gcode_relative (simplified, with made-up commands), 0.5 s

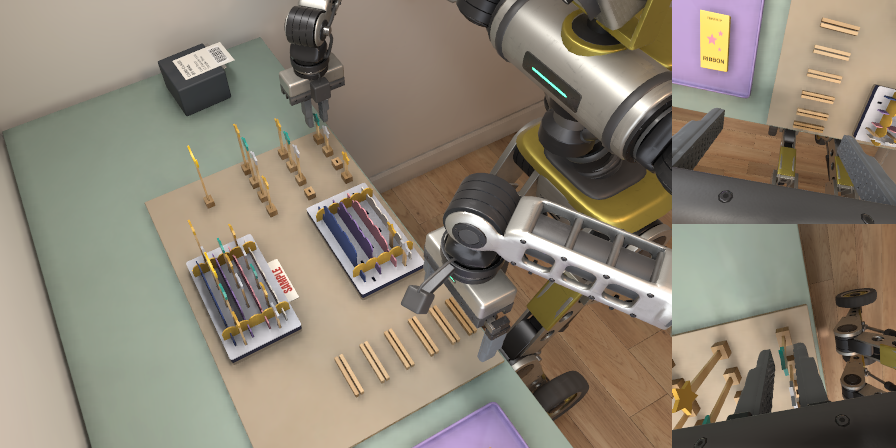R 336 -344 75, 0 0 -100, -100 1 0, 20. L 404 207 221, 0 0 -100, -2 -100 0, 110. Base. Camera 684 481 920, -24 -55 -80, -88 47 -6

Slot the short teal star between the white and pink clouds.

T1 G91 G1 X0.1 Y-0.1 Z-0.4 A0.0 B0.0 C0.0 S0.0
